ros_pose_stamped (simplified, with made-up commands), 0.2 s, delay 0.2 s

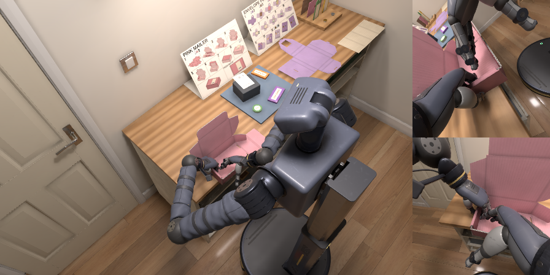R 329 96 902, 1 58 -82, 99 -12 -7, 96, tips 15 -13 123, 18 105 124, 4 107 125, -12 107 122, -28 103 103. L 421 135 840, 0 10 -99, 1 99 10, 6, tips 14 -51 121, 21 -71 125, 4 -73 124, -13 -73 121, -27 -73 109. Base. Camera -182 535 2184, 48 -33 -82, -68 -73 -11
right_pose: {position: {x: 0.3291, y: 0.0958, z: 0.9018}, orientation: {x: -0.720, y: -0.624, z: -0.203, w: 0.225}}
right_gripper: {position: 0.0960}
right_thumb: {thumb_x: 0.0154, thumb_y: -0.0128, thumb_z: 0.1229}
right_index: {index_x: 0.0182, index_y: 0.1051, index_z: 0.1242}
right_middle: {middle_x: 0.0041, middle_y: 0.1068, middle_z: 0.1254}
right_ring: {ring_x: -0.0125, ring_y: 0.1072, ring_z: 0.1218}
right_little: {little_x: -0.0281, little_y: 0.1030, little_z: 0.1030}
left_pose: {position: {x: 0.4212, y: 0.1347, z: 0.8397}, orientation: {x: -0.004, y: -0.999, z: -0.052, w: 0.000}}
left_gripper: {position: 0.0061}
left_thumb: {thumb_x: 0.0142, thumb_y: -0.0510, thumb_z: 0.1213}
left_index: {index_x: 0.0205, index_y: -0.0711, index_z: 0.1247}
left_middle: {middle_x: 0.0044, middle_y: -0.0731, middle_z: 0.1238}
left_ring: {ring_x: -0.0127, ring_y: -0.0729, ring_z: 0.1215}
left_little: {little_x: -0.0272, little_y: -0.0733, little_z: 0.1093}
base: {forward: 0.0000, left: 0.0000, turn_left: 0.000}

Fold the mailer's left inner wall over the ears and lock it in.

right_pose: {position: {x: 0.3303, y: 0.0953, z: 0.8619}, orientation: {x: -0.738, y: -0.645, z: -0.122, w: 0.157}}
right_thumb: {thumb_x: 0.0154, thumb_y: -0.0127, thumb_z: 0.1229}
right_index: {index_x: 0.0210, index_y: 0.1058, index_z: 0.1244}
right_middle: {middle_x: 0.0042, middle_y: 0.1065, middle_z: 0.1255}
right_ring: {ring_x: -0.0125, ring_y: 0.1073, ring_z: 0.1218}
right_little: {little_x: -0.0278, little_y: 0.1043, little_z: 0.1023}
left_pose: {position: {x: 0.4213, y: 0.1349, z: 0.8366}, orientation: {x: -0.004, y: -0.998, z: -0.056, w: 0.002}}
left_gripper: {position: 0.0000}
left_thumb: {thumb_x: 0.0193, thumb_y: -0.0746, thumb_z: 0.1076}
left_index: {index_x: 0.0201, index_y: -0.0565, index_z: 0.1211}
left_middle: {middle_x: 0.0044, middle_y: -0.0704, middle_z: 0.1232}
left_ring: {ring_x: -0.0125, ring_y: -0.0689, ring_z: 0.1209}
left_little: {little_x: -0.0269, little_y: -0.0740, little_z: 0.1093}
